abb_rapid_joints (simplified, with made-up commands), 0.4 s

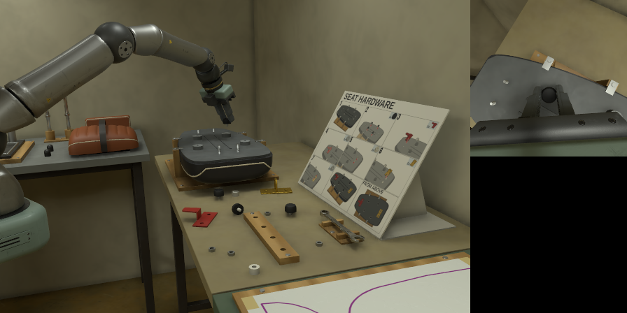R joints 10 56 26 54 -29 49 14, 823 23 165, 45 1 -89, 3 -100 0, 24. Torso joints 508. Base. Camera -273 -1050 418, 70 67 -25, 68 -73 -4
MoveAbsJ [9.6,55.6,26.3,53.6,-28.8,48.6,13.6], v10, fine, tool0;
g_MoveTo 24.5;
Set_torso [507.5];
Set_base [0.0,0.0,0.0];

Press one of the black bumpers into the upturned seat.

MoveAbsJ [9.6,55.7,26.2,53.9,-28.8,48.3,13.8], v10, fine, tool0;
g_MoveTo 0.0;
Set_base [-0.1,0.1,0.0];
